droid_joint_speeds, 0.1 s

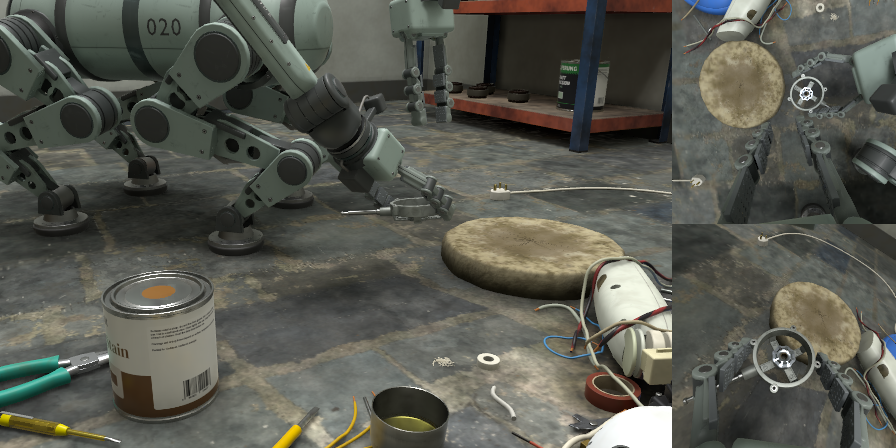R joints 24 40 -80 60 -9 18 37, 478 -181 106, 44 60 -67, 87 -47 14, 90. L joints 42 6 -80 76 36 -72 31, 482 -108 237, 16 -12 -98, -65 -76 -1, 36. Torso joints 42. Camera 594 -1053 361, -25 92 -31, 96 26 1

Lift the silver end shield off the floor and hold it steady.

[0.30, -0.14, -0.33, -0.17, -0.17, 0.21, 0.13, 0.30, 0.00, -0.31, -0.36, -0.73, 0.00, 0.70, -0.44, 0.69, -0.007]
